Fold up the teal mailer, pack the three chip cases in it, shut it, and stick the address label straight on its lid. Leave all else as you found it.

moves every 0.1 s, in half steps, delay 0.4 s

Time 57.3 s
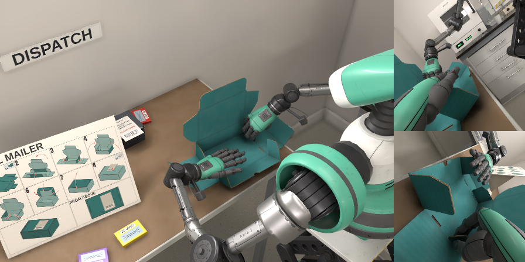C543 R556775538478593528423500436000t514542623i521554625m507553624r488552620l473551609e665714535 L526778486541588524428547449029t556396575i526359600m504346602r482355597l460377585e513733389

L483522527496500498500t496499502
L482524526t494500503
L485526526t495500504
L486526525t496501504
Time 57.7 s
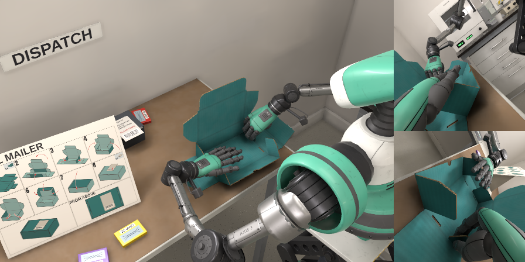C543 R556775538477593528423500436000t514542623i521554625m507553625r488552620l473551609e665714535 L523778490540588525428547449029t559396572i526359600m504346602r482355597l460377585e513733394

L485528523t497501505
L485530521497500500500t499502505
L489530518496500498500
L495526514495500496500t500503504
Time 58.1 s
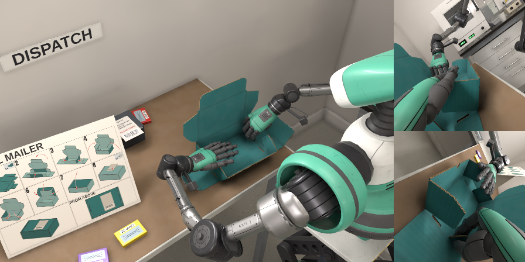C543 R556775538477593528423500436000t514542623i521554625m507553625r488552620l473551609e665714535 L519778495541588523429547448027t555394572i526359600m504346602r482355597l460377585e513733401

L499524508495500496500t502503504
L501522504493500498500t503503503
L501522502493500498500t507503502
L501520502496500498500t505503501
